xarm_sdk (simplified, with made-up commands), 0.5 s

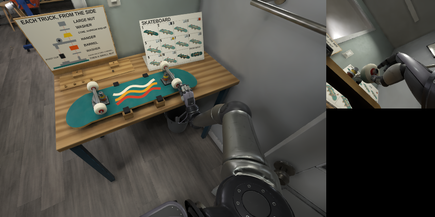R 588 -346 105, 100 -4 0, 0 3 100, 14, tips 13 21 104, 13 58 106, 6 37 62, -8 33 55. Base. Head -25 52. Camera 119 -34 636, 56 -26 -79, -42 -91 0
arm.set_servo_cartesian([588.4, -346.4, 104.9, 89.8, 1.6, 87.9])
arm.set_gripper_position(145)
arm.move_thumb(12.6, 21.0, 104.1)
arm.move_index(12.9, 58.1, 105.6)
arm.move_middle(5.7, 36.5, 62.0)
arm.move_ring(-8.1, 33.5, 55.3)
base.move(0.0, 0.0, 0.0)
head.move(-24.9, 51.9)

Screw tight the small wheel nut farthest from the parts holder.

arm.set_servo_cartesian([588.1, -344.2, 104.9, 89.8, 0.0, 87.9])
arm.set_gripper_position(39)
arm.move_thumb(12.7, 28.5, 104.8)
arm.move_index(12.9, 48.8, 105.7)
arm.move_middle(5.7, 36.6, 62.2)
arm.move_ring(-8.1, 33.7, 54.5)
base.move(-0.1, 0.0, 0.0)
